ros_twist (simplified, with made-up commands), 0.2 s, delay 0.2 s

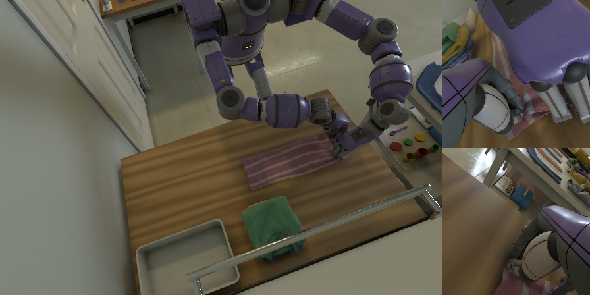R 502 163 14, 4 -1 -100, 0 100 -1, 1, tips 15 42 122, 21 57 124, 4 59 124, -13 57 122. L 588 154 14, 1 -2 -100, -3 100 -2, 0, tips 15 -47 120, 21 -57 124, 4 -57 123, -13 -57 122. Base. Camera 901 -330 872, -50 6 -86, 32 94 -11

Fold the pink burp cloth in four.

right_twist: {linear: {x: 0.002, y: -0.003, z: -0.004}, angular: {x: 0.00, y: 0.00, z: 0.00}}
right_gripper: {position: 0.000}
right_thumb: {thumb_x: 0.003, thumb_y: 0.021, thumb_z: -0.012}
right_index: {index_x: 0.001, index_y: -0.012, index_z: -0.006}
right_middle: {middle_x: 0.000, middle_y: -0.009, middle_z: -0.004}
right_ring: {ring_x: 0.000, ring_y: 0.000, ring_z: 0.000}
left_twist: {linear: {x: 0.000, y: -0.003, z: 0.001}, angular: {x: 0.00, y: 0.00, z: 0.00}}
left_gripper: {position: 0.000}
left_thumb: {thumb_x: 0.000, thumb_y: -0.019, thumb_z: -0.011}
left_index: {index_x: -0.001, index_y: 0.015, index_z: -0.009}
left_middle: {middle_x: -0.001, middle_y: 0.010, middle_z: -0.003}
left_ring: {ring_x: 0.000, ring_y: 0.005, ring_z: 0.000}
cmd_vel: {linear: {x: 0.000, y: 0.000}, angular: {z: 0.00}}
